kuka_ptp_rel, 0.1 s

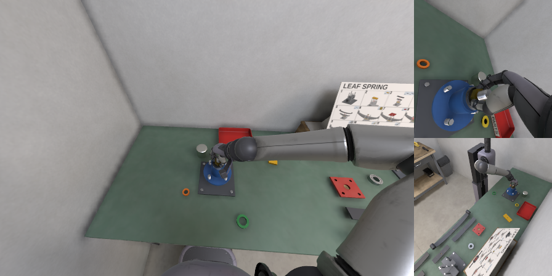R joints 132 38 42 127 71 30 -124, 431 -17 160, 0 -1 -100, 75 66 -1, 23, tips 13 22 104, 21 55 105, 6 59 105, -9 36 47. Torso joints 836. Base. Head 4 49. Camera 127 6 646, 66 5 -75, 7 -100 0

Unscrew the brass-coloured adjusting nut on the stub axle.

PTP_REL {A1 -0.80, A2 -0.25, A3 1.46, A4 0.95, A5 -3.93, A6 3.84, A7 7.80}
GRIP(26.7)
SET_thumb({thumb_x 0.1, thumb_y -1.8, thumb_z 0.1})
SET_index({index_x 0.0, index_y 1.6, index_z 0.2})
SET_middle({middle_x 0.1, middle_y 1.3, middle_z 0.2})
